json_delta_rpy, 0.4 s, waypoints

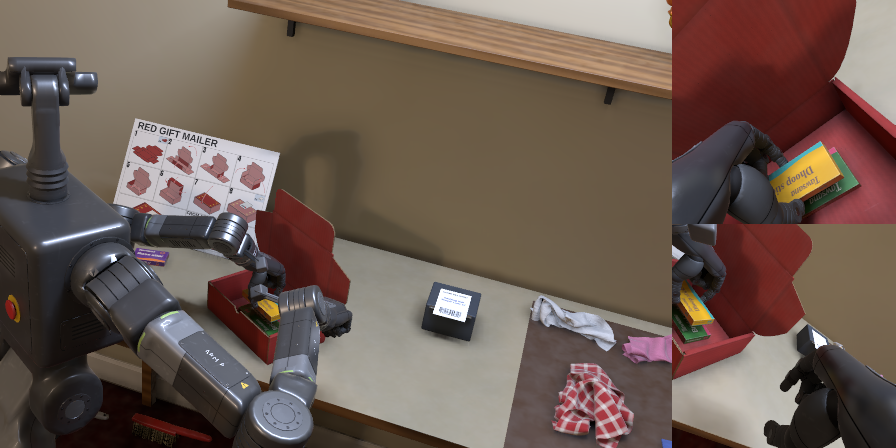R 420 -270 151, 20 8 -98, 91 37 21, 23, tips 15 21 124, 15 73 125, 6 44 74, -10 40 66, -22 39 59. L 487 -12 72, -1 0 -100, -100 5 1, 25, tips 15 -18 124, 15 -72 125, 7 -45 63, -10 -43 56, -22 -41 51. Base. Camera -495 -1154 1114, 63 61 -48, 74 -67 12

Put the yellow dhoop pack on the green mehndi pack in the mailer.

{"right": {"position": {"x": -0.2, "y": 0.3, "z": 0.2}, "thumb": {"thumb_x": 0.1, "thumb_y": -0.1, "thumb_z": 0.0}, "index": {"index_x": -0.1, "index_y": 0.1, "index_z": 0.0}, "middle": {"middle_x": -0.1, "middle_y": 0.3, "middle_z": 0.8}, "ring": {"ring_x": 0.0, "ring_y": -0.1, "ring_z": -0.2}, "little": {"little_x": 0.2, "little_y": 0.0, "little_z": 0.0}}, "left": {"position": {"x": 0.3, "y": 0.7, "z": -32.2}, "rotation": {"roll": 0.3, "pitch": -0.2, "yaw": 0.2}, "grip": 0.11, "thumb": {"thumb_x": 0.0, "thumb_y": -3.0, "thumb_z": 0.0}, "index": {"index_x": 0.0, "index_y": 3.0, "index_z": 0.0}, "middle": {"middle_x": 0.0, "middle_y": -0.2, "middle_z": 0.7}, "ring": {"ring_x": -0.2, "ring_y": -0.2, "ring_z": -0.3}, "little": {"little_x": 0.5, "little_y": 0.4, "little_z": 0.2}}, "base": {"forward": 0.1, "left": 0.0, "turn_left": 0.0}}
